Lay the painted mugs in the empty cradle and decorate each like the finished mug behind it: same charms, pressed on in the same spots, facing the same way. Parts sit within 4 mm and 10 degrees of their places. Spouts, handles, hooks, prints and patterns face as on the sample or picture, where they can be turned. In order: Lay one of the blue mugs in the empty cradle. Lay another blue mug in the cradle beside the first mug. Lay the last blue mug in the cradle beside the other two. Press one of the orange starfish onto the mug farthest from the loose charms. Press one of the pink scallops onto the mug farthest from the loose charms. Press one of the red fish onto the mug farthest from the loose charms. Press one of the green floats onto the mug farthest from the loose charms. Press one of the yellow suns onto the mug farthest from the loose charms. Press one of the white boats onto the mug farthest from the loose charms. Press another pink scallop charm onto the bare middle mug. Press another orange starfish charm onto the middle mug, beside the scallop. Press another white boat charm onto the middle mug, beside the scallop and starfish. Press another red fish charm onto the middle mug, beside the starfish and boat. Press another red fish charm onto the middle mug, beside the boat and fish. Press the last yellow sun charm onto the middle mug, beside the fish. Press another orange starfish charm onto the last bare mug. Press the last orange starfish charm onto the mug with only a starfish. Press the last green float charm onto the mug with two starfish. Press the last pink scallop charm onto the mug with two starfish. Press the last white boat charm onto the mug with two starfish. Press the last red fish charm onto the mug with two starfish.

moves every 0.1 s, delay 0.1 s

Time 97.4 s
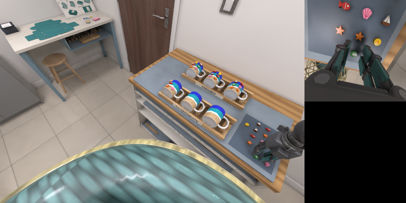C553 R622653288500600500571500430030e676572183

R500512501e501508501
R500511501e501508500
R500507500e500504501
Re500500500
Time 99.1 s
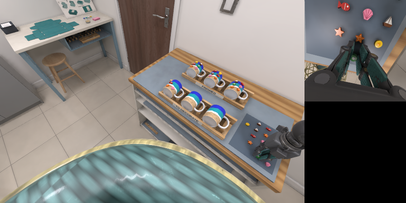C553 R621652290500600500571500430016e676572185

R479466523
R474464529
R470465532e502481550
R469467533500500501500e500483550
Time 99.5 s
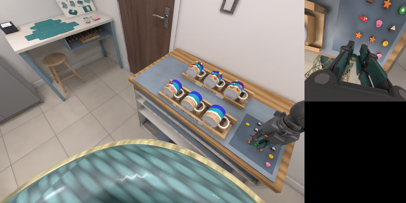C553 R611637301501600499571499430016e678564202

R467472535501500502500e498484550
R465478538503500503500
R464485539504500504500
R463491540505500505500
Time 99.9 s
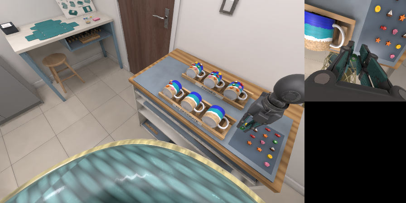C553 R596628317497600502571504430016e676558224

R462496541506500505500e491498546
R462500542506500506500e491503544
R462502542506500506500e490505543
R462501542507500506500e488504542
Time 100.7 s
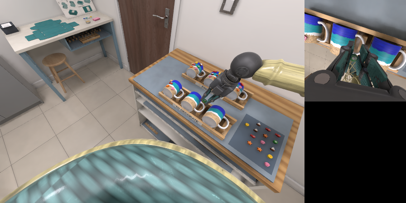C553 R563627352481597518569526432016e664559263

R462501542507500506500e482510537
R462501541507501506500e481511536
R463502541507501506500e479510535
R465503539506500505500e480511532
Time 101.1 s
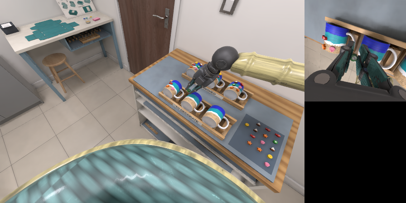C553 R546628370473593526566537434016e656563279

R473508531505500504500
R481514522
R490515513502500501500
R496511506
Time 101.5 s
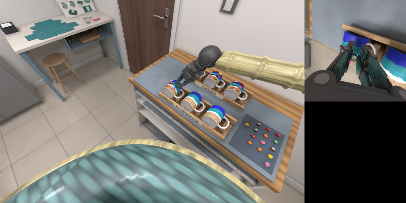C553 R537632380470591529564542436016e649567289

R500506502
hold
R500500500
hold
hold
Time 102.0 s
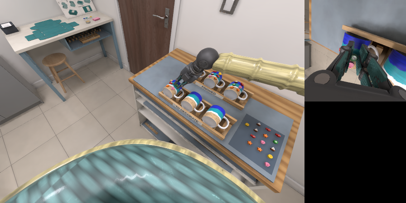C553 R537634380469590530564543436016e649568289

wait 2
R499502501
R499503501
R498504502
R498504502
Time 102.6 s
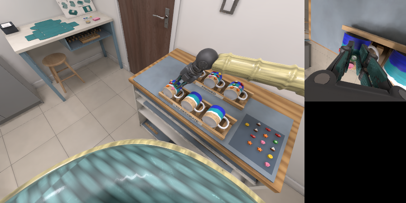C553 R536635381469590530564543436016e649568289

R498504501
R499503501
hold
R500501500
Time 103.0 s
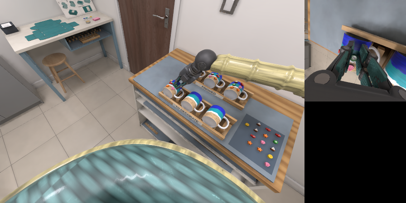C553 R536636381469590530564543436016e648569290

hold
hold
R500501500500500500510
R500501500500500500506
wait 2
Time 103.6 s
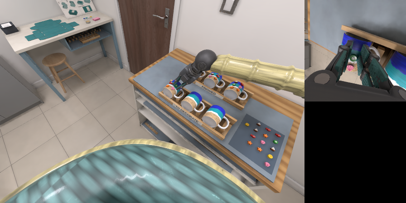C553 R536636381469590530564543436022e648569290

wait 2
R501494499
R502490497
R502491497
R501496499500500500478
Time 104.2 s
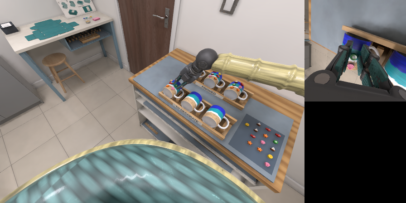C553 R537634381469590530564543437022e649567289

R500498501498500498500
R498499501497500496500
R497502502497500497500
R497506502
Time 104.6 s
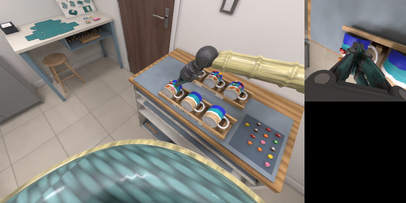C553 R536633381472592527566539436000e647565291

R498508502
R498506502
R498505501
R499505501
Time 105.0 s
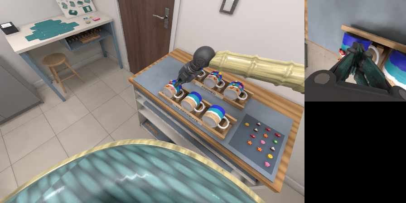C553 R536635382472592527566538435000e646566292

hold
hold
R501498499e501502499
R504490496
R511481491
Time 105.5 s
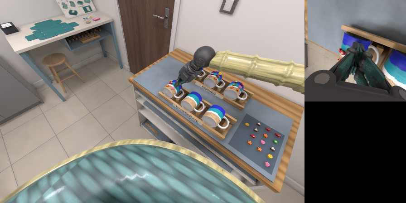C553 R536634381472592527566538435000e647566291

R520477486499500499530
R532484481497500497500
R542495477496500496500
R546500475495500496500e523497466
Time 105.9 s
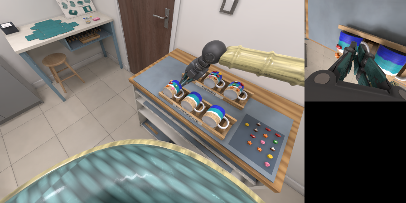C553 R547627374475594524567535434028e655561280

R548500475495500495500e522497465
R548500474495500495500e519497466
R547500475495500495500e519495464
R548501475495500495500e517496465
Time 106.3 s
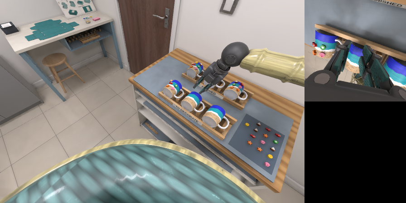C553 R568627364481597518569526432030e664560265

R548501474494500495500e515497466
R548500474494500495500e514497465
R548500475495500495500e513499465
R548500475495500494500
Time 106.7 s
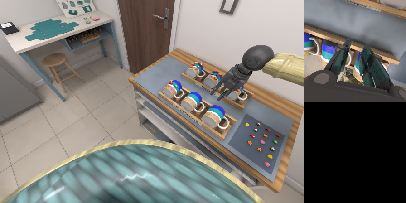C553 R588627353488599511570517431030e670559249

R548501475495500494500
R547502475495500495500
R547505475495500495500
R545513476496500496500e508509468
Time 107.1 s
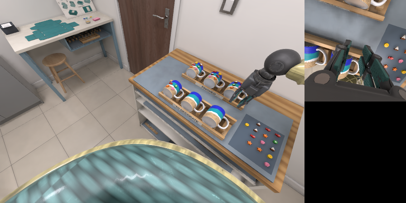C553 R609628342495600505571507430030e674558234

R541523478496500496500
R535535482
R528540487498500498500
R519540490
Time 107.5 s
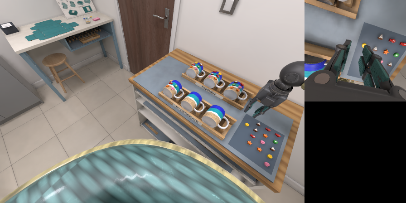C553 R625639333499600501571501430030e677565224

R512535493
R506526496
R502515499e501510499
R499507500e500505501
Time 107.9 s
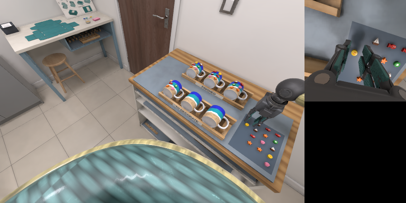C553 R630653331500600500571500430030e677569222

Re500501500
hold
hold
hold
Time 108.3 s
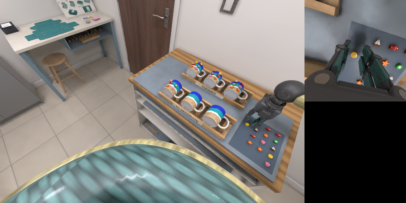C553 R630653331500600500571500430030e677569222

hold
R500504500
R500509500
R500511500
R500510500
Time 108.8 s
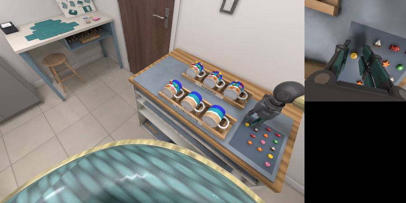C553 R630656331500600500571500430030e677570223

R500506500
hold
hold
R499502500501500500470
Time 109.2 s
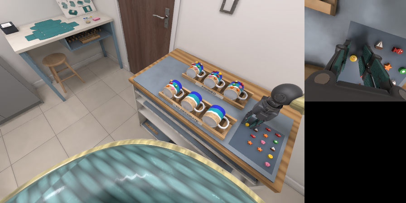C553 R631658331500600500571500430030e677571223

hold
hold
hold
hold
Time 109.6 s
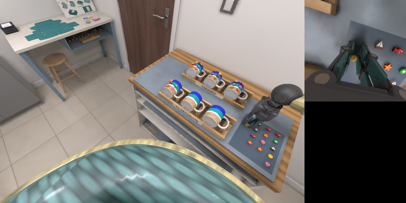C553 R630658331500600500571500430016e677571223

hold
R500499500
R500494500
R498484501
R495472503
R490462506e498488506
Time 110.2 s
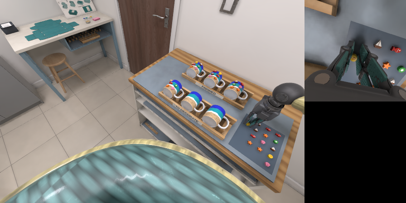C553 R630653331500600501571501430016e677568222

R485456509499500500500
R480456513499500499500
R473459518498500499500
R466467523497500498500
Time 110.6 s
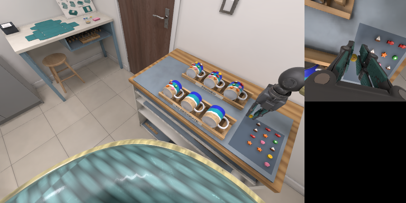C553 R623636336501600500571499430016e675560230

R461478526497500497500e487485547
R458488528497500497500
R457496529497500497500
R456499529496500496500
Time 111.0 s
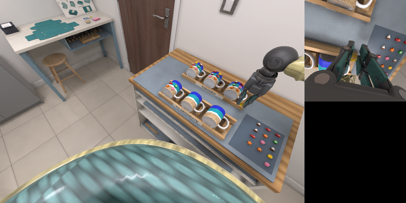C553 R606627347505600495571493430016e668554252

R455500529496500496500e473494557
R455500530497500496500
R456501529497500497500
R456500529497500497500
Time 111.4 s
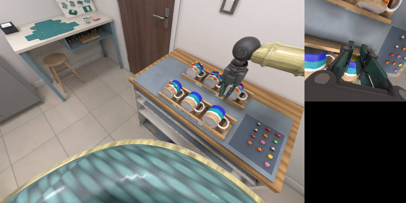C553 R587627359511599489570485431016e655551276

R456500529497500496500
R456500529497500496500e461498547
R456500529497500496500e459500545
R457500529497500496500e457501543
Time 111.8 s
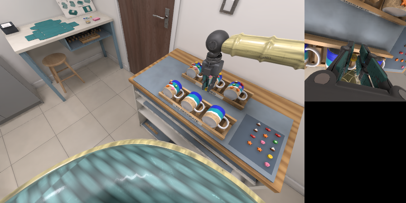C553 R568627372516597484569477432016e638549297

R456499530497500496500
R456500529497500496500
R456500529497500496500
R457500528497500497500
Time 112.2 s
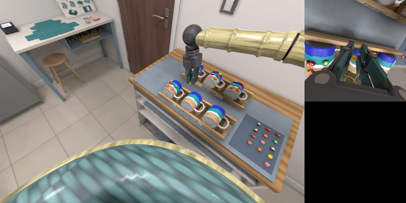C553 R549627384522595478568469433016e617550314

R458500528497499497500
R466504523497499497500
R478512513498500497500
R491516504
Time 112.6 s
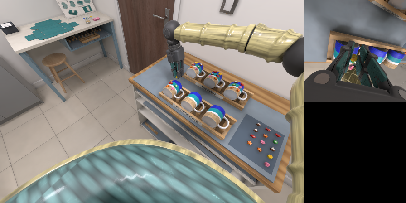C553 R533628395527593473566462435016e599552324

R499513499
R502507498
hold
hold
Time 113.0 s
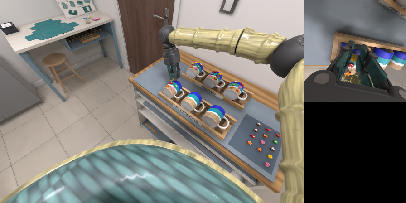C553 R532633395527592473566462435016e599554325

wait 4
R500500500
hold
hold
R500502500
R501504500
R501505499
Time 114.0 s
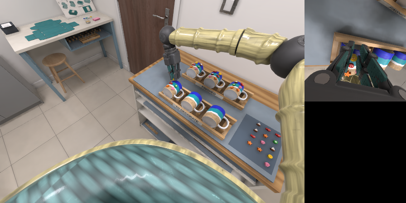C553 R532634395527592473566462435016e599555325

R501505499
R501504499
R501503499
hold
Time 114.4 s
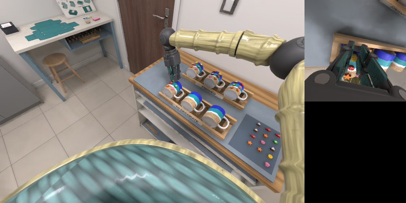C553 R533636395527592473566462435016e599556325

hold
R500501500500500500510
R500501500500500500505
hold
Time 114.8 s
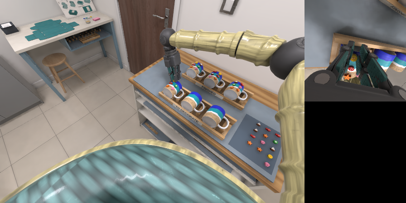C553 R533636395527592473566462435022e599556325

hold
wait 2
R498494501
R497489502
R497491502
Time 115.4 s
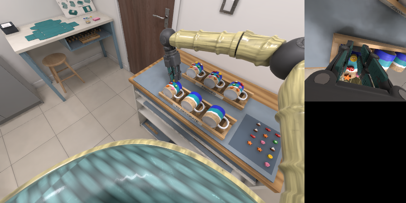C553 R532635395527592473566462435021e599555325

R498496501500500500479
R500498501
R500499500
R501502498
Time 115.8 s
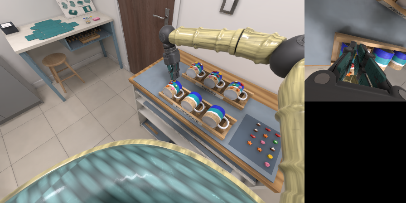C553 R532633396527592473566462435000e598554325

R502506498
R502508498
R502506498
R501505498
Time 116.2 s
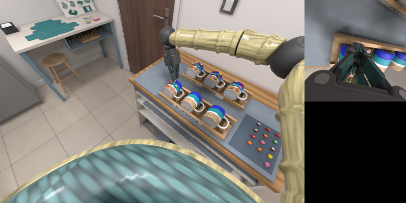C553 R532635395527593474566462435000e599555325

hold
hold
R499498500
R498490502
R502480499501500501500
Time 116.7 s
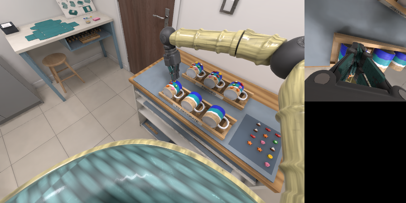C553 R532634395527592473566462435000e598554325

R511477493502500502531
R526485482503500503500
R538495473503500503500
R543499469503500504500e555499467
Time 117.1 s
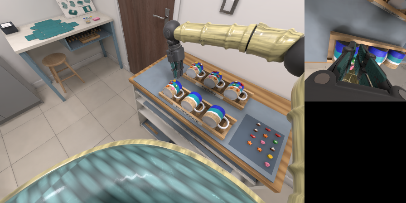C553 R540627390524594477567466434031e612549317

R544499469503500504500
R544500469503500504500
R543500468503501504500
R543500468503501504500
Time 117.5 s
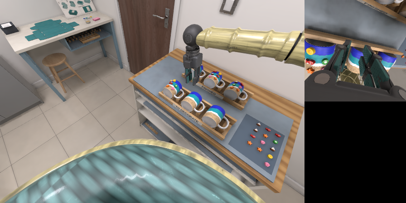C553 R556627379520596481569473433031e629549305

R544500468503500503500
R543500469503500504500
R543500469503500504500e540508451
R543500469503500504500
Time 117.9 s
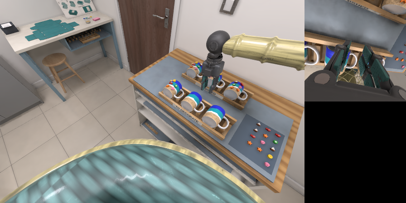C553 R577627363513598487570482431031e653550280

R543500468503500503500
R543500468504500503500
R542500469503500504500
R543500469503500504500e525511443
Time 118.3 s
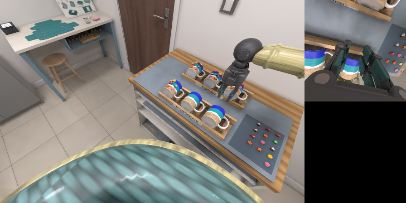C553 R596627350508599493571490430031e667552256

R543501469503500503500e523513441
R543505469503500503500
R541510470503500503500
R539519472502500502500
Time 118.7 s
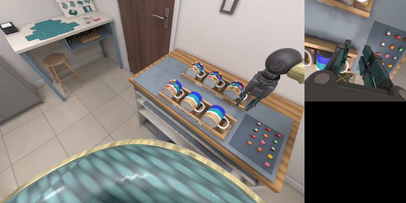C553 R615628337502600498571497430031e675558230

R537526473501500501500
R533533476
R530536479500500500500e505520468
R524535483e503518477
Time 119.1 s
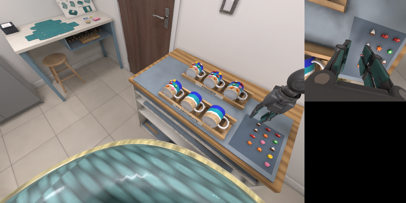C553 R630640326500600500571500430031e678566214

R518531486e502515483
R510522492
R503514497
R500507500
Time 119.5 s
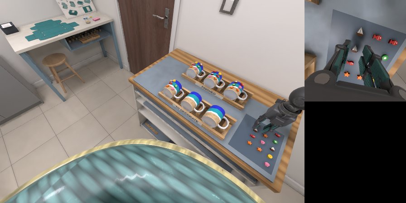C553 R637652321500600500571500430031e678571209

hold
hold
hold
hold
hold
